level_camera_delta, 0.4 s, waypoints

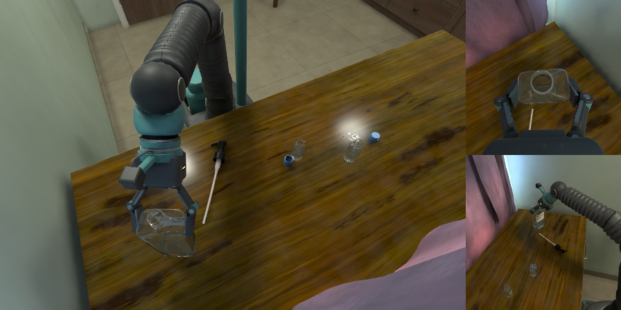R -137 437 135, -5 71 -70, -100 1 8, 78. Camera 578, -3 84 54, 100 4 0

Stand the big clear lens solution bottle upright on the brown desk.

R498508500500500500492
